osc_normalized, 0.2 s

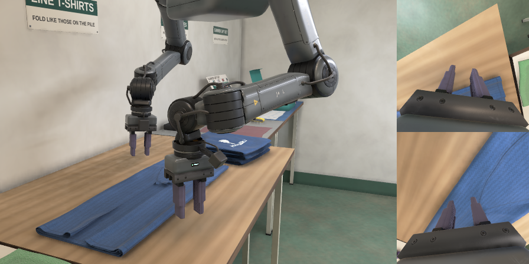R 153 -203 104, 7 -1 -100, -99 14 -7, 37. L 219 256 94, 0 0 -100, 100 0 0, 36. Base. Camera 570 892 423, -49 -84 -21, -86 50 0

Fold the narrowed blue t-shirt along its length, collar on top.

[0.000, 0.000, 0.000, 0.000, 0.000, 0.000, 0.22, 0.000, 0.000, 0.000, 0.000, 0.000, 0.000, 0.24, -0.006, -0.091, 0.166]
